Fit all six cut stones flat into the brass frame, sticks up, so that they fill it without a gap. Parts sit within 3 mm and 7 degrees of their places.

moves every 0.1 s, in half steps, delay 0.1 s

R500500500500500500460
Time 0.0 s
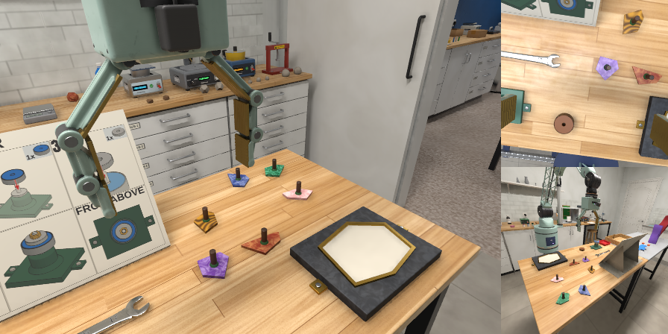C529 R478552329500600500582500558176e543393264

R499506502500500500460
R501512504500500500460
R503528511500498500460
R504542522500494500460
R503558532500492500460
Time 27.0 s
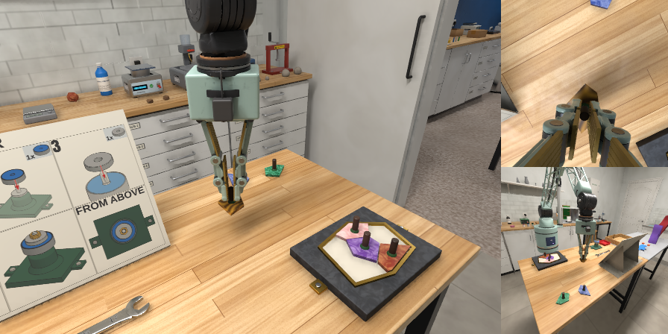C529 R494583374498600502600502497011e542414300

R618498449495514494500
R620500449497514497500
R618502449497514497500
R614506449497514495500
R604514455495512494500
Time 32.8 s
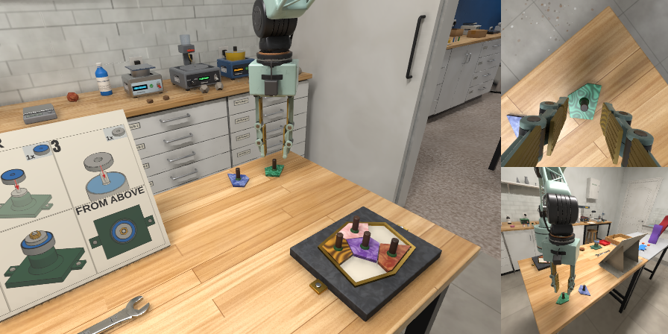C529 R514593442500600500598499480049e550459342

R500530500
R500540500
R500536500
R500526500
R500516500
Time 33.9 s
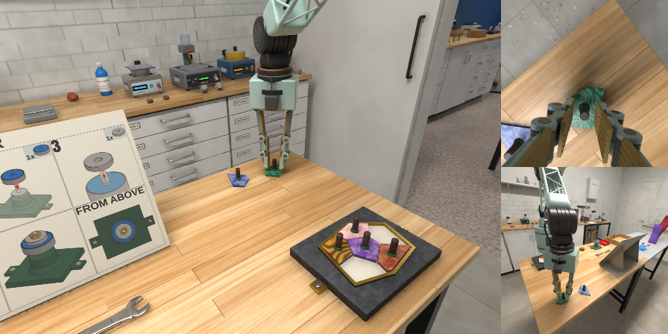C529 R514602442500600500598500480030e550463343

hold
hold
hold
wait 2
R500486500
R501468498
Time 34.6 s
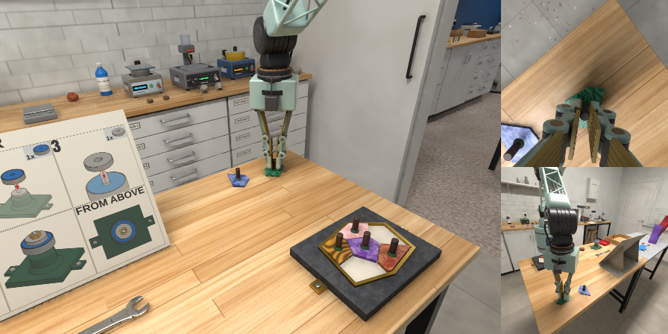C529 R514601442500600500598500480011e550462343

R503442490500504500500
R507428477498508499500
R518426447498514499500
R527434418498522501500
R536456390498528501500
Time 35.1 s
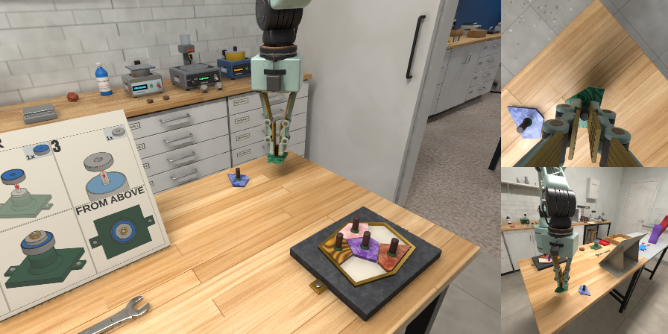C529 R518585432500600502595501470011e553444333

R542476377496532499500
R543496373494534498500
R541498373492536498500
R541500373492536498500
R541498373492534498500
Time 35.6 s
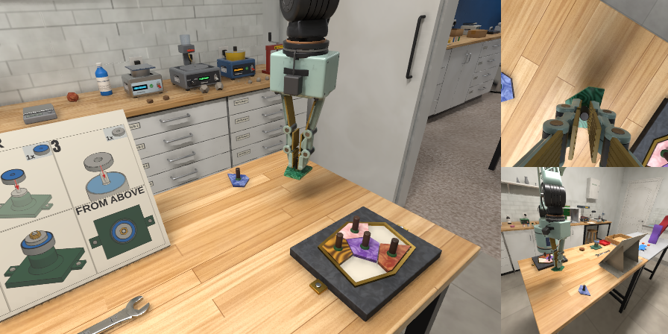C529 R528583400499600503581502442011e560420315

R542498371494534498500
R542500371494534498500
R541500373494534498500
R543500375492534500500
R543500373492534500500
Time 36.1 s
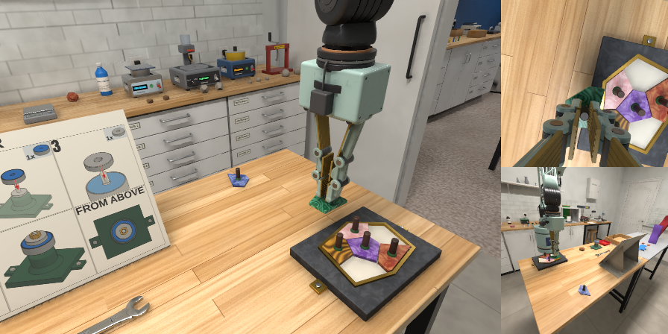C529 R541582363499600502557502418011e565404297

R540502378494534498500
R532506397494528498500
R524512424494520498500
R515526457494512498500
R506534481494506498500
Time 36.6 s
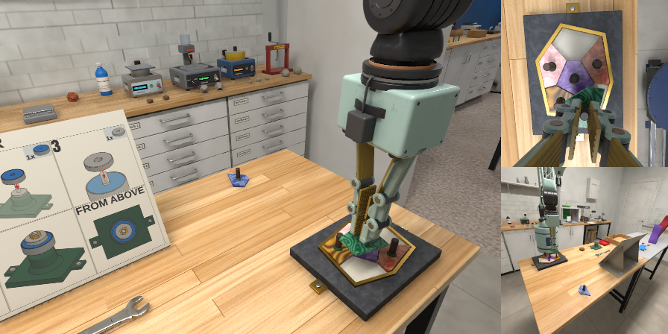C529 R548586343500600501540501409011e568397288

R501536496
R500528500
R500514500
hold
hold
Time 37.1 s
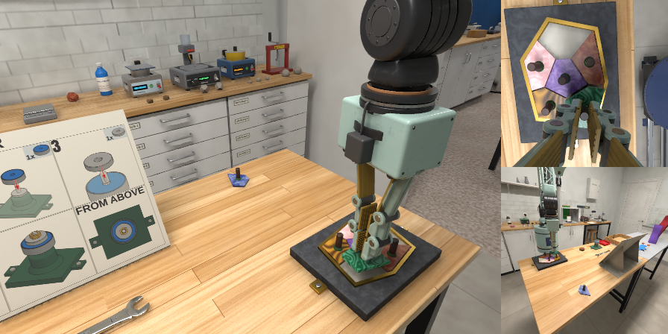C529 R548591343500600500540500408011e566401293

R500506500
R500514500
R500520500
R500522500
R500518500
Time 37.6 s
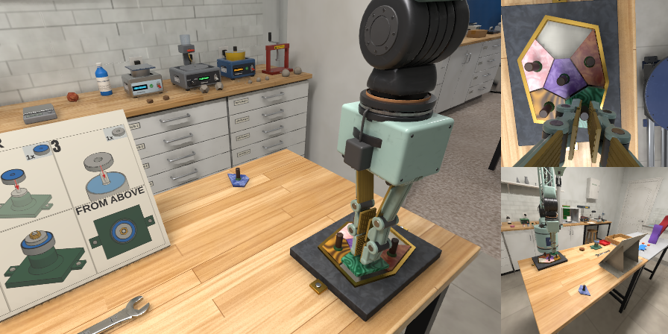C529 R548594343500600500540500408011e565403296

R500514500
R500508500
R500508500500500500513
hold
hold
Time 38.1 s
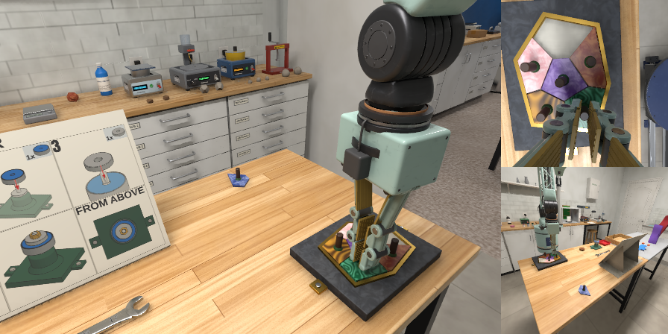C529 R548597343500600500540500408011e565405298

hold
hold
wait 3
R500488500
R500472500500500500525
R498456501
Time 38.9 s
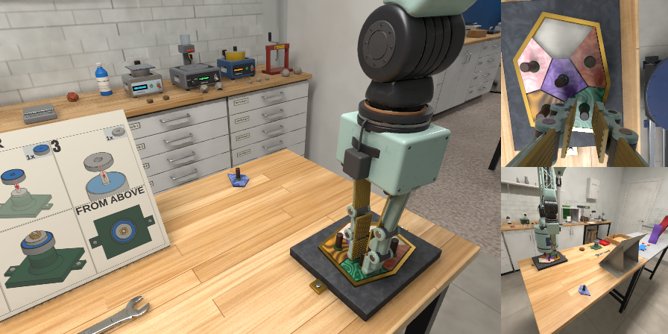C529 R548595343500600500540500408024e565403296

R493450508
R481460528500500500500
R466476548
R449492576
R435500595
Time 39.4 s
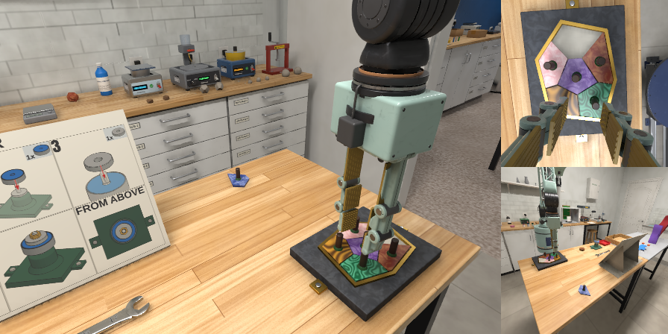C529 R542586350500600500540500408049e564402294

R428502605
R425502609502498501500
R427502609
R427504609
R427504609
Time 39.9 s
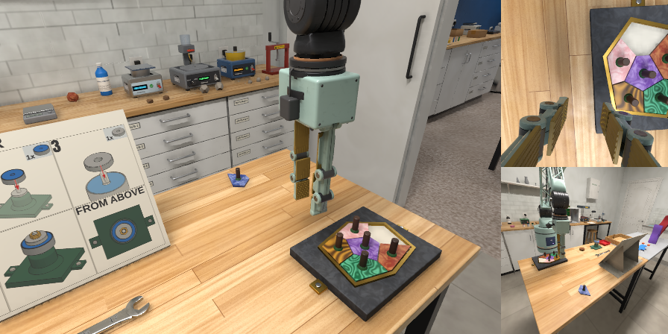C529 R524586377501600498541498409049e554415308

R425502609
R425502609
R425502609
R427504609
R427504609505498504500
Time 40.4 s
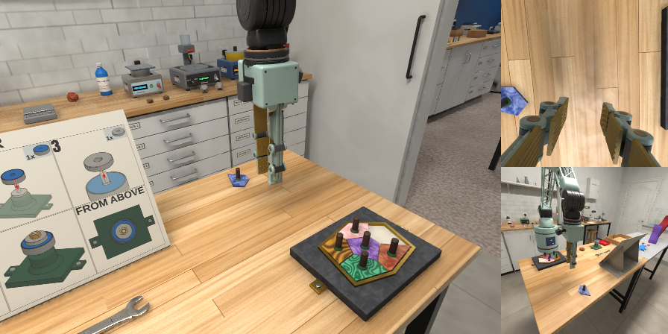C529 R505585405502600498541497409049e544434322

R430508606
R435512595
R450524573
R466532548
R484532524
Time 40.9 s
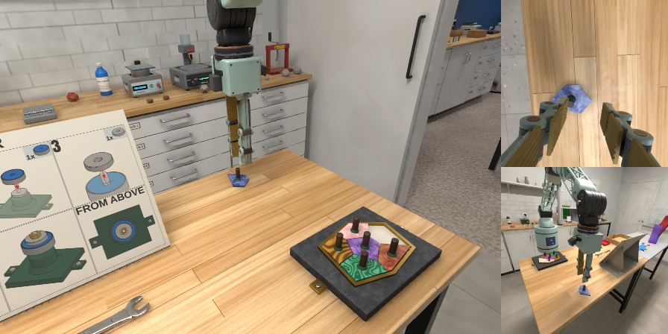C529 R489588428501600497542497409049e536457334

R493526510
hold
R500506500
hold
hold
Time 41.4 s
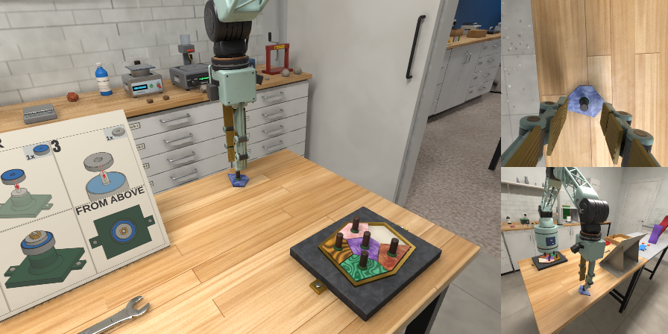C529 R488593430500600500542499409049e535458335

R500516500500500500482
R500530500
R499540502
R500538500
R500526500
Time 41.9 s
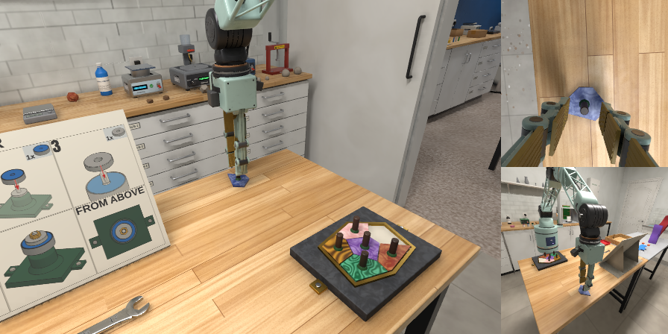C529 R488599430500600499542499409033e534462336

R500516500
hold
hold
R500500500
R500500500500500500469
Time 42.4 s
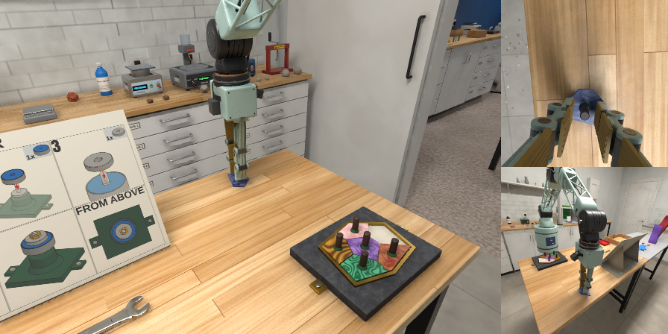C529 R488602430500600500542500409031e534462337

R500502500
hold
hold
hold
hold
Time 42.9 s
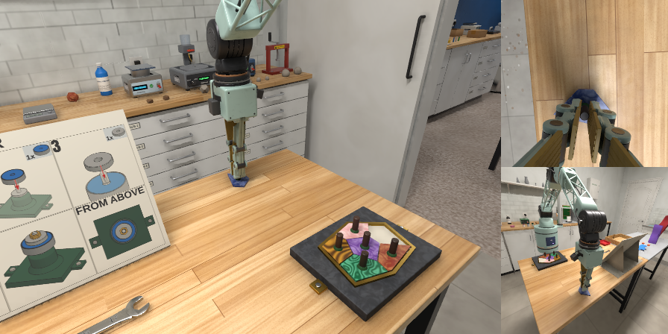C529 R488602430500600500542500409011e534462337

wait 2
R500486500
R505468497500496500500
R517442486500480500500
R531428474500462500500
R548430458500444500500
R560440447498430499500
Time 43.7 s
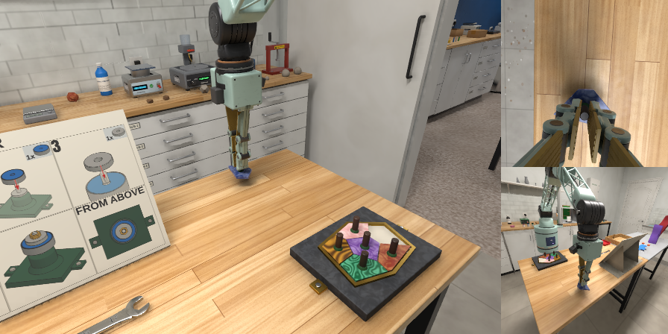C529 R492590426500600501558501419011e539448330

R568458441496422499500
R568476441497422497500
R568492443495422496500
R565498445495422496500
R565498445497422497500
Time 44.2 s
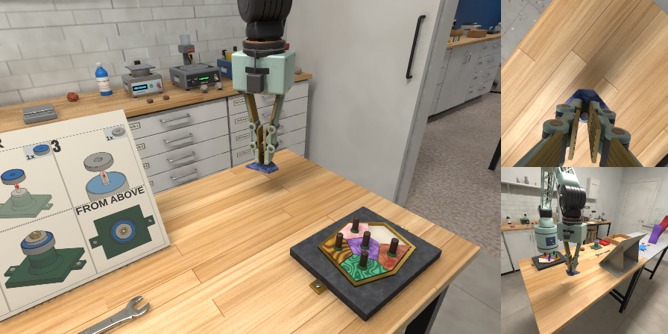C529 R509583411499600501597501476011e550430321

R567498445497424497500
R568498443497424497500
R565500445497422497500
R565500445499422498500
R568500443499424498500
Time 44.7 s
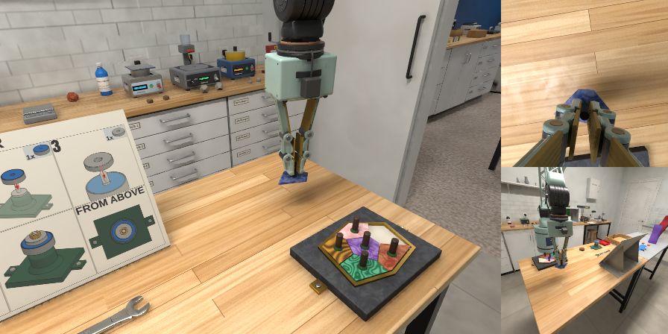C529 R528583395499600501586500552011e560418313

R566498443497424497500
R565498445497422497500
R565500445497422497500
R565500445499424498500
R565500445499424498500
